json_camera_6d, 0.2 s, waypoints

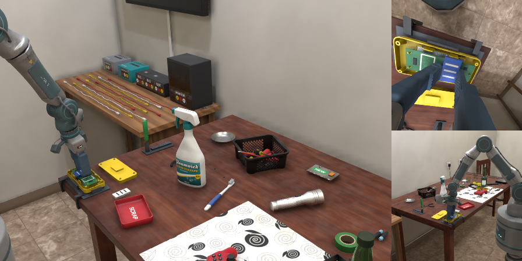R -407 133 1508, 10 82 56, -61 -39 69, 32. Base. Camera 780, -5 -91 -42
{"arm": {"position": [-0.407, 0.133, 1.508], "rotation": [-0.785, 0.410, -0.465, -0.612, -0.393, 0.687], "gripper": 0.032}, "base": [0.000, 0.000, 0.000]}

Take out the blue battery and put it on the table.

{"arm": {"position": [-0.406, 0.142, 1.510], "rotation": [-0.794, 0.405, -0.453, -0.605, -0.463, 0.648], "gripper": 0.022}, "base": [0.000, 0.000, 0.000]}
